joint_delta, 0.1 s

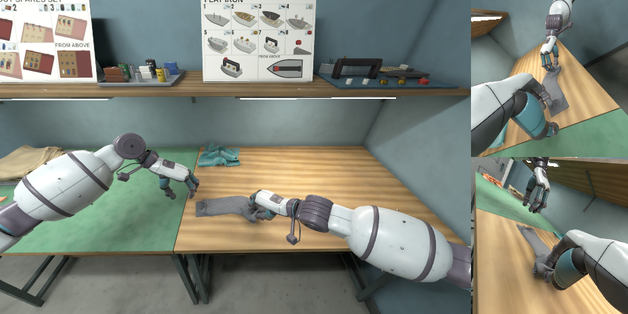R joints 69 56 -68 119 34 -29 29, 650 -84 805, 26 26 -93, 65 66 37, 7, tips 21 45 152, 30 72 155, 6 73 154. L joints 73 52 -46 102 93 -72 -46, 679 207 879, 1 -3 -100, -15 99 -3, 44, tips 21 -26 153, 30 -91 155, 6 -90 155. Torso joints 434. Base. Head 0 37. Camera 223 0 1402, 80 0 -60, 0 -100 0

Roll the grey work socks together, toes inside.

R499496500495497501500495t500501501i500494500m500496500 L500499500498500500499501t500500500i500500500m500500500 B500500500
